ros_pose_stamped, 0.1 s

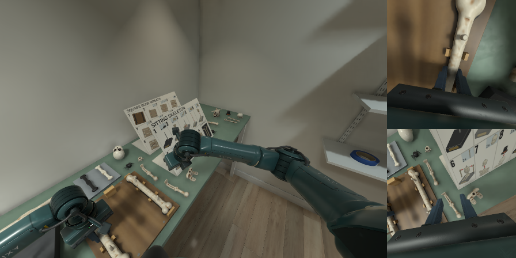R 492 -41 154, 45 20 -87, 41 -91 1, 41. L 362 241 25, 0 0 -100, -66 75 0, 21. Base. Camera 115 -22 570, 81 -21 -55, -25 -97 0
right_pose: {position: {x: 0.4918, y: -0.0412, z: 0.1540}, orientation: {x: -0.945, y: -0.204, z: -0.249, w: 0.050}}
right_gripper: {position: 0.0408}
left_pose: {position: {x: 0.3617, y: 0.2409, z: 0.0253}, orientation: {x: 0.351, y: -0.936, z: 0.000, w: 0.002}}
left_gripper: {position: 0.0208}
base: {forward: 0.0000, left: 0.0000, turn_left: 0.000}

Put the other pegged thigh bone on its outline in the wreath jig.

right_pose: {position: {x: 0.4920, y: -0.0411, z: 0.1539}, orientation: {x: -0.945, y: -0.204, z: -0.249, w: 0.050}}
left_pose: {position: {x: 0.3608, y: 0.2411, z: 0.0233}, orientation: {x: 0.351, y: -0.936, z: 0.001, w: 0.002}}
left_gripper: {position: 0.0368}
base: {forward: 0.0001, left: -0.0001, turn_left: 0.000}
